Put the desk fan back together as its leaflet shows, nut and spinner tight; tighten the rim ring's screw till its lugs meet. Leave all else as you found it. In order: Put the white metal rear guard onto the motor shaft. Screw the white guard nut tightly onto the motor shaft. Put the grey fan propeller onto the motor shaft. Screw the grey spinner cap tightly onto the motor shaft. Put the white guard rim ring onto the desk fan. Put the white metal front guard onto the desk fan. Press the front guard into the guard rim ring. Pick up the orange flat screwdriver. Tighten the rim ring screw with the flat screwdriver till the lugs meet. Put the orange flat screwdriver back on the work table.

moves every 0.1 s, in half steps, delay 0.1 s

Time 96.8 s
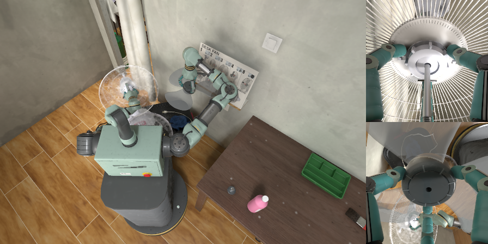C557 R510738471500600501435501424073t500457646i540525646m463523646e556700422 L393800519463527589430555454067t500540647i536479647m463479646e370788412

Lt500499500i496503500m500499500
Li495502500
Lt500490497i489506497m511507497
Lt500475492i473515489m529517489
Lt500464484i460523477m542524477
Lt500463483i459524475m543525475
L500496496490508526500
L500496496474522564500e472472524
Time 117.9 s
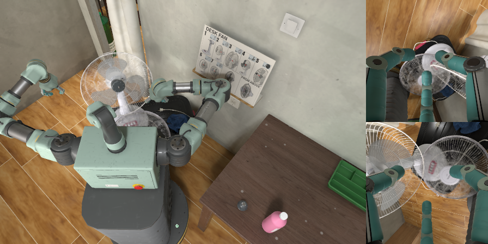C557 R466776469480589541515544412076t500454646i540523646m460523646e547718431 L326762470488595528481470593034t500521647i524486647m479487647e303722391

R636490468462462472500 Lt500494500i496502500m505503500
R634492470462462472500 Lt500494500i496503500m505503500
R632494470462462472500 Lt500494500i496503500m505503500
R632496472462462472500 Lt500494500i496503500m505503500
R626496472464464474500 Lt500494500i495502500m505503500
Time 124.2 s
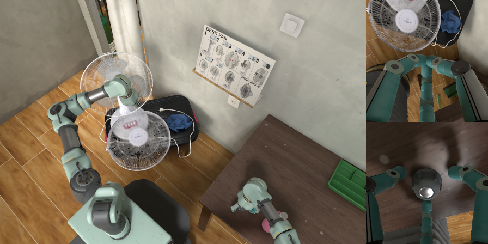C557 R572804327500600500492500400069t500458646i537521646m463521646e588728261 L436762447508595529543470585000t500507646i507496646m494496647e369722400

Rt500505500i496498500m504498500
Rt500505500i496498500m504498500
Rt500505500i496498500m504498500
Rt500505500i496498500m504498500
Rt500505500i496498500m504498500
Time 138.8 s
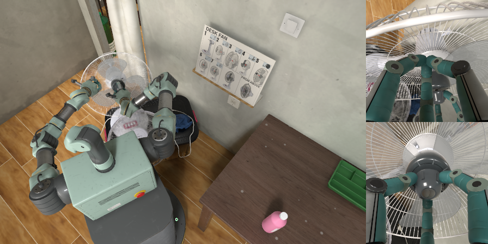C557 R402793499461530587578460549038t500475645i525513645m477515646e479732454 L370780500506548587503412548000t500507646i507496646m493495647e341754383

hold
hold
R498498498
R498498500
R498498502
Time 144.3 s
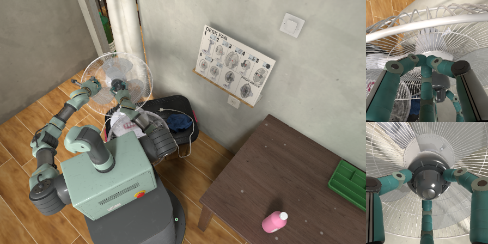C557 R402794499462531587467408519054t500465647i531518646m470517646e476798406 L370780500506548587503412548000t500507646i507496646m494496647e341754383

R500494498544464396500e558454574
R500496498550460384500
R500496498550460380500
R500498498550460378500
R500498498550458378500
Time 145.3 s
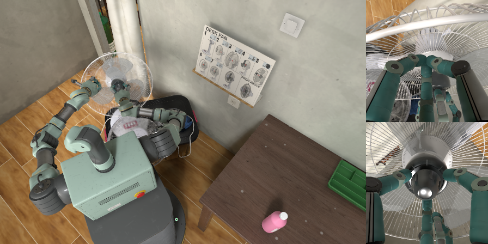C557 R402793499464530588429552453054t500465647i531518646m470518646e492775434 L370780500506548587503412548000t500507646i507496646m494496647e341754383

R500496498552458380500e500430550
R500496498552458378500
R500496498550460378500
R500496500550460378500
R500496498550460378500
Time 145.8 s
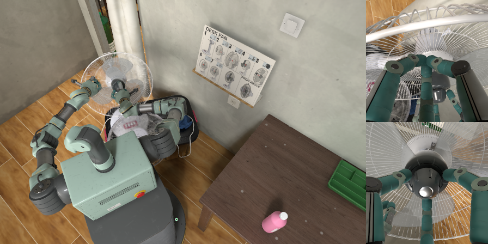C557 R402793499463529588510596473054t500465647i531518646m470518646e492761443 L370780500506548587503412548000t500507646i507496646m494496647e341754383

R500494498550458378500e480428538
R500496498550458378500
R500494498550458378500
R500496498550458378500
R500496498550458378500
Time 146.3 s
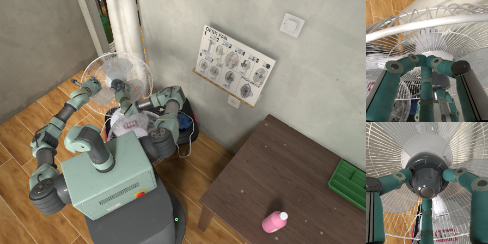C557 R402793499462529588583553519054t500465647i531518646m470518646e489747450 L370780500506548587503412548000t500507646i507496646m494496647e341754383

R500496498552458378500e460428524
R500496498548462386500
R500494498536472418500
hold
R500496498
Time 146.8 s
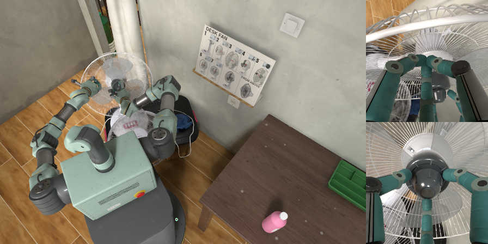C557 R402793500461529587587481545054t500465647i531518646m470518646e483735453 L370780500506548587503412548000t500507646i507496646m494496647e341754383

hold
R500496498500500498500
hold
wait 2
Rt500505500i497498501m504498501
hold
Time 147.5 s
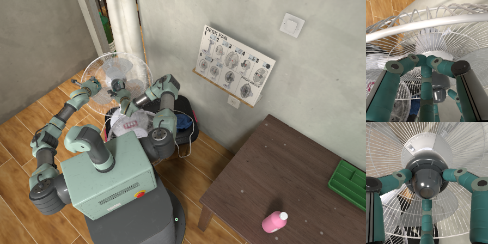C557 R402793500461530587586478546054t500466647i531518646m470517646e482735454 L370780500506548587503412548000t500507646i507496646m494496647e341754383

Rt500506500i496498500m504498500
Rt500506500i495497500m505497500
Rt500501500i495497500m505497500
Ri496497500m501499500
Rt500508497i493496497m509495496
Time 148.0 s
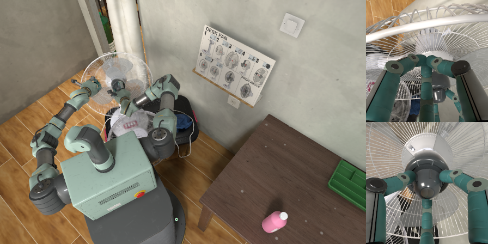C557 R402793499461530587586478546043t500471647i525515647m475515648e482735454 L370780500506548587503412548000t500507646i507496646m494496647e341754383

Rt500523491i477487488m525486487
R498498498t500528487i470483482m532482481
hold
R500496498492508522500
R500496498476520558500t500525488m530481481
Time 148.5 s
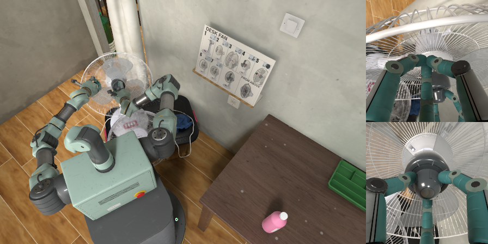C557 R402793499461530587586479546038t500474646i524514646m477515646e482735453 L370780500506548587503412548000t500507646i507496646m494496647e341754383

R500496498460532592500
R500496498452538612500e530562482
R500498498450540620500
R500498498450542622500t500526487i469482481m531480480
R500498498450542622500t500529485i465480477m534478476
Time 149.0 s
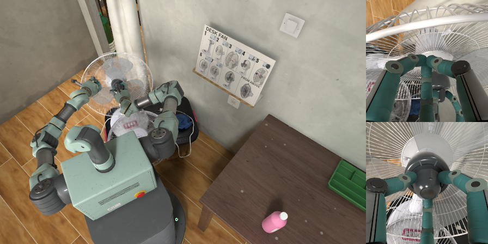C557 R402793500461529587584550520038t500474646i524514646m477515646e489747450 L370780500506548587503412548000t500507646i507496646m494496647e341754383

R500498498450542622500t500532482i462478472m537476472
R500498498450542622500t500534480i461478470m538475470e512564468
R500498498450542622500
R500498498450542620500
R498498496450542620500
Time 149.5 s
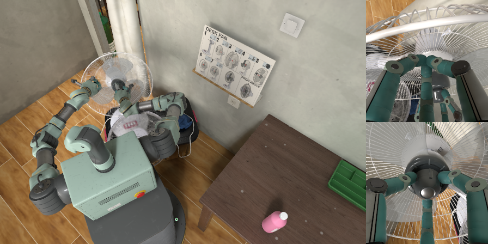C557 R402793500463529588514596475037t500474646i524514646m477514646e493761443 L370780500506548587503412548000t500507646i507496646m494496647e341754383

R498498496450542622500
R498498496450542622500e494566456
R500498498450542622500
R498498498450542622500
R500498498450542622500
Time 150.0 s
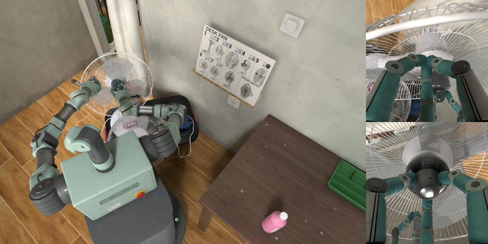C557 R402793500464530588431555453037t500474646i523514646m477514646e492775433 L370780500506548587503412548000t500507646i507496646m494496647e341754383

R498498496448542622500
R500496498448542620500e470564442
R500496498450542620500
R500496498450542620500
R500496498450542622500e448556430
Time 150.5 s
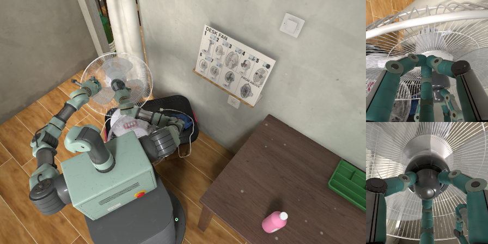C557 R402793500463531588410465475037t500474646i523514646m477514646e487789420 L370780500506548587503412548000t500507646i507496646m494496647e341754383

R500496498450542622500t500531484i465479476m536477475
R500496498450542622500t500526487i470483481m530480481
R500496498458536600500t500528486i468481479m532479479
R500496498474522562500t500525488i471483483m529481482
hold
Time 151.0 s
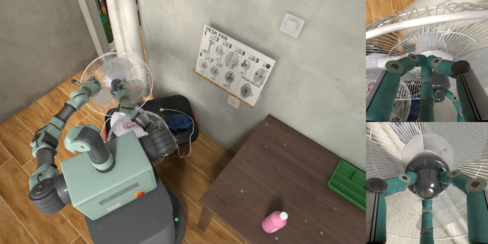C557 R402793500462531587460410515038t500474646i523514646m477514646e477797408 L370780500506548587503412548000t500507646i507496646m494496647e341754383

hold
R502496498500502502500
hold
hold
Rt500519492i477487488m522485488
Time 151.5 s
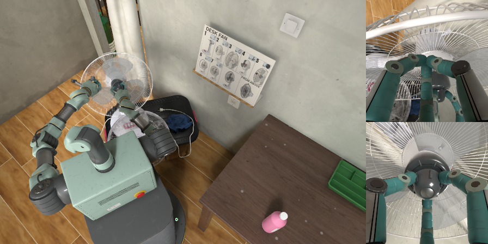C557 R402793500463531587472406522038t500474646i524514646m477514646e474799405 L370780500506548587503412548000t500507646i507496646m494496647e341754383

Rt500507498i492495497m508495497
Rt500499500i501500500m499500500
Rt500498500i501501500m498501500
Rt500497500i502502500m498501500
Rt500497500i503502500m497502500
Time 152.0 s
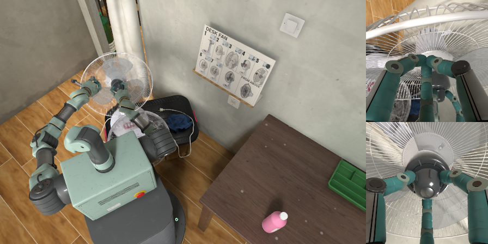C557 R402793500463531587472406522043t500471647i526514646m475515646e474799405 L370780500506548587503412548000t500507646i507496646m494496647e341754383

Rt500495500i505503500m496502500
hold
Ri502501500
hold
R498496498502498494500e508494514
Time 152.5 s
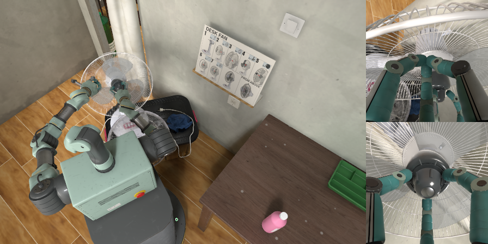C557 R402793500463531587472406522053t500465647i531518646m471517646e474799405 L370780500506548587503412548000t500507646i507496646m494496647e341754383

R498496498516486462500m499500500
R500496498532474424500
R500498498544464394500
R500498498550460382500
R500498498550458380500
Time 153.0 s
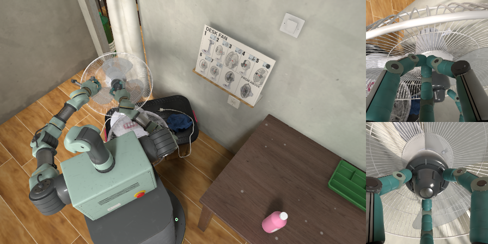C557 R402793500463531588434425499054t500465647i531517646m470517646e483793415 L370780500506548587503412548000t500507646i507496646m494496647e341754383

R502498498550458378500e546436578
R502498498550458378500
R502496498550458378500
R502496498550458380500
R500496498550458380500
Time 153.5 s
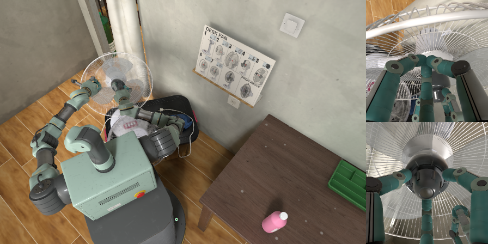C557 R402793500464530588409508460054t500465647i531517646m470517646e491780429 L370780500506548587503412548000t500507646i507496646m494496647e341754383

R500498498552458380500e510428558 Lm505501498
R500498498552460378500
R502498498550460378500
R502496498550460378500 Lt500498498m505502497
R500496498550458378500
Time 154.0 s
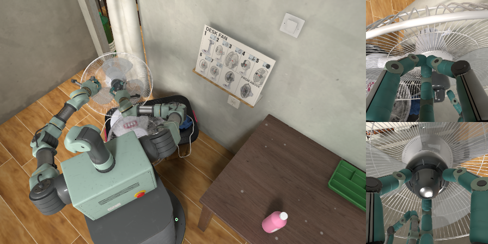C557 R402793500464529589465584458054t500465647i531517646m470517646e493766440 L370780500506548587503412548000t500507646i507496646m494495647e341754383

R500496498550458378500e488430542
R500496498550458378500 Lt500497499
R500496498550458378500
R500496498550458380500
R500496498552458380500e472432530
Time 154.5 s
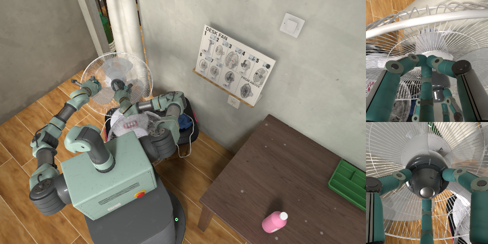C557 R402793500462529588553584495054t500465647i531517646m470517646e491752448 L370780500506548587503412548000t500507646i507496646m494496647e341754383

R500496498552458378500
R500496498552460378500
R500496498550460378500
R500496498548462384500e456432520
R500496500534472418500
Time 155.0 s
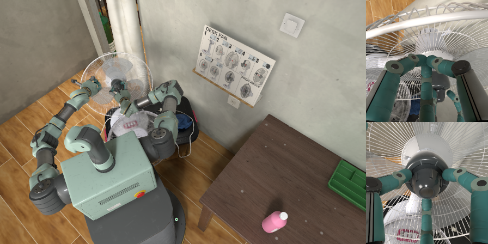C557 R402793500461529587592509538054t500465647i531517646m470517646e484738453 L370780500506548587503412548000t500507646i507496646m494496647e341754383

R500496498518484454500
hold
hold
hold
hold
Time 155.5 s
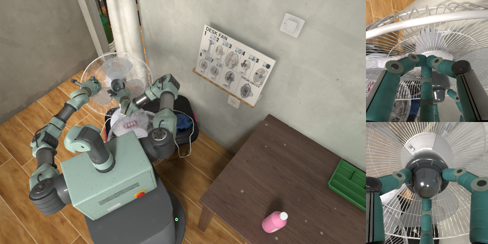C557 R402793500461530587586478546054t500465647i531517646m470517646e482734454 L370780500506548587503412548000t500507646i507496646m494496647e341754383

Rt500505500i496498500m504498500
hold
Rt500506500m504498500
Rt500505500i496498500m504498500
Rt500501499m504498500
Rt500500499i496498500m504498500
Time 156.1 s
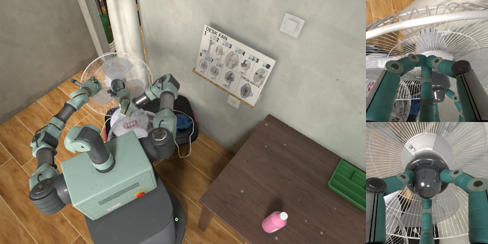C557 R402793500461530587586479546043t500471647i526515646m475515647e482734454 L370780500506548587503412548000t500507646i507496646m494496647e341754383

Rt500508498i493496498m507496498 Lt500496499
Rt500522492i477487489m523487488
Rt500533484i465480476m536479475
Rt500535480i461477471m539477470 Lt500497498
R500496498492508520500i462477471
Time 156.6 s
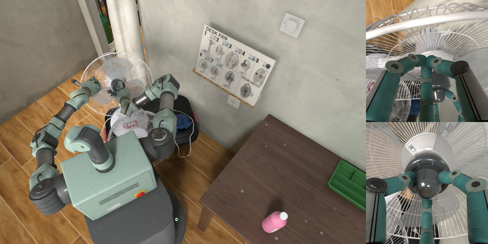C557 R402793500461530587586479546038t500474646i523514646m477514646e482734454 L370780500506548587503412548000t500507646i507496646m494495647e341754383

R500496498476520558500t500533481
R500496498462532592500
R502498498454540614500
R502498498452542620500e528568478
R502498498450542622500
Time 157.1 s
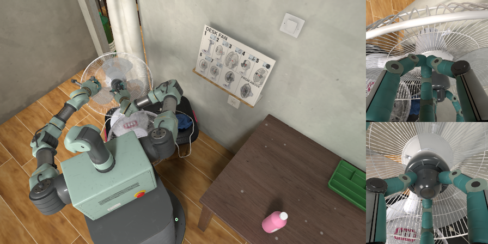C557 R402793500462529588588542524037t500474646i524514646m477514646e487745451 L370780500506548587503412548000t500507646i507496646m494495647e341754383

R502498498450542622500
R502498498450542622500
R502498498450542622500
R502498498450542620500
R500498498450542620500e506564464 Lm506503498
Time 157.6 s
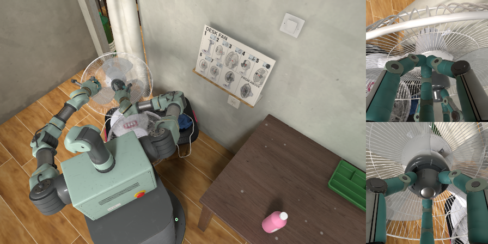C557 R402793500463529588523595479037t500474646i524514646m477514646e492759444 L370780500506548587503412548000t500507646i507496646m494495647e341754383

R500498498450542622500
R500498498450542622500
R500498498450542622500
R500498498450542622500e492564454 Lm505502497
R500498498450542622500
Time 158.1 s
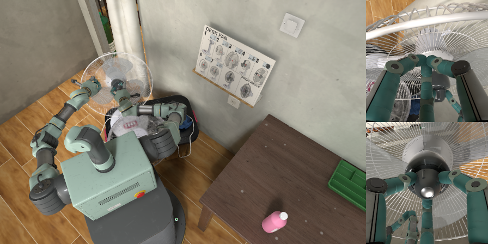C557 R402793500464530588437562453037t500474646i524514646m477514646e492772435 L370780500506548587503412548000t500507646i507496646m494496647e341754383

R500498498450542622500
R500498498448542622500
R500498498448542622500
R498498498450542620500e464562438
R498498498450542620500
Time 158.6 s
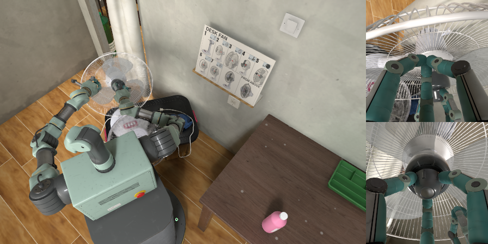C557 R402793500464531588408473471037t500474646i524514646m477514646e488786423 L370780500506548587503412548000t500507646i507496646m494496647e341754383

R498498498450542620500
R498498498450542622500
R498496498450542622500
R500496498458536600500e440538438
R500496498474522564500
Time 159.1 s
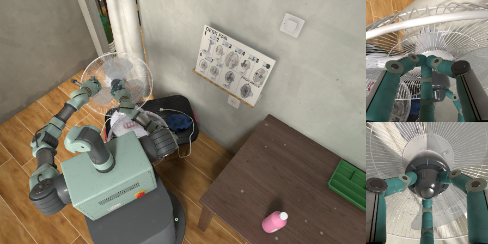C557 R402793500462532587460410516037t500474646i524514646m477514646e477797408 L370780500506548587503412548000t500507646i507496646m494496647e341754383

hold
Rm537476471
hold
hold
hold
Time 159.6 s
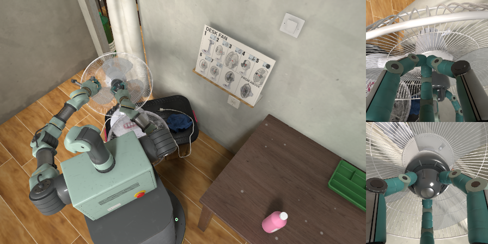C557 R402793500462531587472406522037t500474646i524514646m477514646e475798406 L370780500506548587503412548000t500507646i507496646m494496647e341754383

hold
hold
R498494498
hold
hold
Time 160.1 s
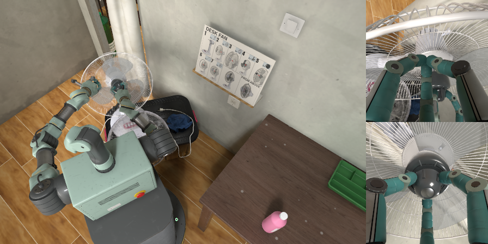C557 R402793500462531587472406522037t500474646i523514646m477514646e475798406 L370780500506548587503412548000t500507646i507496646m494496647e341754383

Rt500518493i478487489m521486489
Rt500501500i500500501m501500500
Rt500499500i501501500m499501500
Rt500498500i502502500m498502500
Rt500498499i502502499m498502499
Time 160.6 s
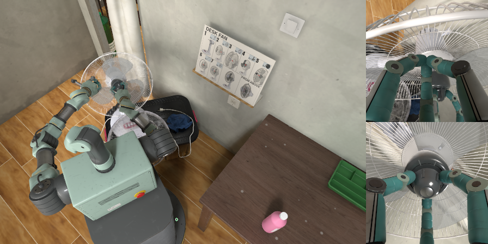C557 R402793500462531587472406522043t500471647i526515646m475514646e475798406 L370780500506548587503412548000t500507646i507496646m494496647e341754383

Rt500495499i505503500m496503500
Rt500495499i504502500m496502500
Rt500496501
R502498498508494480500t500499501
R502498498524482444500
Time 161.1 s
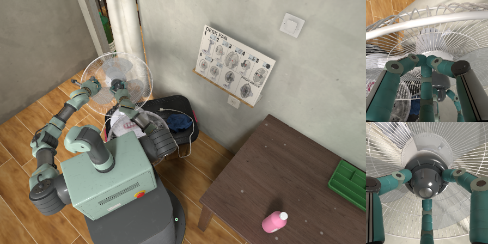C557 R401793500462531587470407521053t500465647i530517646m471517646e475798407 L370780500506548587503412548000t500507646i507496646m494496647e341754383

R502496498538470410500m499500501
R502498498546464392500
R502498498548460384500i501500501e556442578
R500498498548460384500
R502498500548460382500
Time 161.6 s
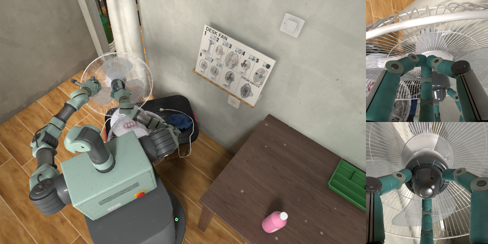C557 R402793500463531588415450482054t500465647i531518647m470517647e486789420 L370780500506548587503412548000t500507646i507496646m494496647e341754383

R500498498548460384500
R502498498548460384500
R500496498548460384500e522432564
R500496498548460384500
R500496498550460382500
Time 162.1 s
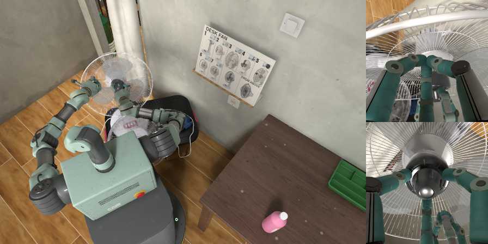C557 R402793500464530588419537454054t500465647i531517647m470517647e492776433 L370780500506548587503412548000t500507646i507496646m494496647e341754383

R502498498550460382500
R500496498550460382500
R502496498548460384500e496430546
R500496498548460384500
R502496498548460384500
